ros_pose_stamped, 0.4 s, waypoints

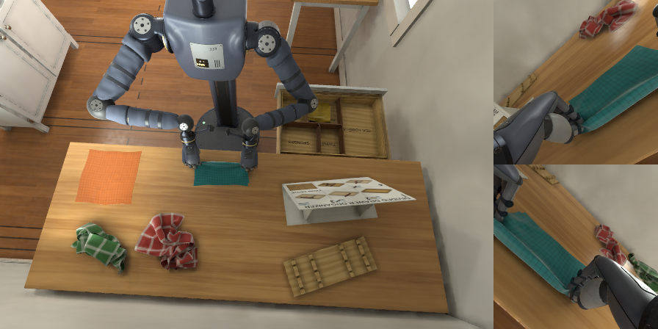R 464 -57 178, 3 0 -100, 99 16 3, 0, tips 14 37 125, 22 50 126, 4 49 125, -13 47 121, -27 49 109. L 467 164 177, 0 0 -100, -100 2 0, 0, tips 15 -39 125, 21 -51 126, 4 -48 125, -13 -47 122, -28 -49 109. Base. Camera 790 173 1202, -30 0 -95, -4 100 1
right_pose: {position: {x: 0.4643, y: -0.0575, z: 0.1777}, orientation: {x: 0.650, y: 0.760, z: 0.010, w: 0.009}}
right_gripper: {position: 0.0000}
right_thumb: {thumb_x: 0.0143, thumb_y: 0.0368, thumb_z: 0.1248}
right_index: {index_x: 0.0221, index_y: 0.0500, index_z: 0.1256}
right_middle: {middle_x: 0.0037, middle_y: 0.0489, middle_z: 0.1255}
right_ring: {ring_x: -0.0128, ring_y: 0.0474, ring_z: 0.1214}
right_little: {little_x: -0.0274, little_y: 0.0491, little_z: 0.1092}
left_pose: {position: {x: 0.4669, y: 0.1640, z: 0.1771}, orientation: {x: -0.700, y: 0.714, z: -0.001, w: 0.001}}
left_gripper: {position: 0.0000}
left_thumb: {thumb_x: 0.0150, thumb_y: -0.0388, thumb_z: 0.1248}
left_index: {index_x: 0.0210, index_y: -0.0512, index_z: 0.1259}
left_middle: {middle_x: 0.0038, middle_y: -0.0478, middle_z: 0.1250}
left_ring: {ring_x: -0.0127, ring_y: -0.0473, ring_z: 0.1218}
left_little: {little_x: -0.0276, little_y: -0.0493, little_z: 0.1094}
base: {forward: 0.0000, left: 0.0000, turn_left: 0.000}

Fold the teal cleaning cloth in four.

right_pose: {position: {x: 0.4627, y: -0.0576, z: 0.1724}, orientation: {x: 0.650, y: 0.760, z: 0.010, w: 0.009}}
right_thumb: {thumb_x: 0.0168, thumb_y: 0.0530, thumb_z: 0.1194}
right_index: {index_x: 0.0196, index_y: 0.0406, index_z: 0.1215}
right_middle: {middle_x: 0.0040, middle_y: 0.0451, middle_z: 0.1234}
right_ring: {ring_x: -0.0128, ring_y: 0.0478, ring_z: 0.1214}
right_little: {little_x: -0.0271, little_y: 0.0493, little_z: 0.1090}
left_pose: {position: {x: 0.4641, y: 0.1645, z: 0.1728}, orientation: {x: -0.694, y: 0.720, z: -0.001, w: 0.000}}
left_thumb: {thumb_x: 0.0163, thumb_y: -0.0532, thumb_z: 0.1198}
left_index: {index_x: 0.0207, index_y: -0.0422, index_z: 0.1231}
left_middle: {middle_x: 0.0041, middle_y: -0.0454, middle_z: 0.1239}
left_ring: {ring_x: -0.0127, ring_y: -0.0480, ring_z: 0.1217}
base: {forward: -0.0002, left: 0.0000, turn_left: 0.000}
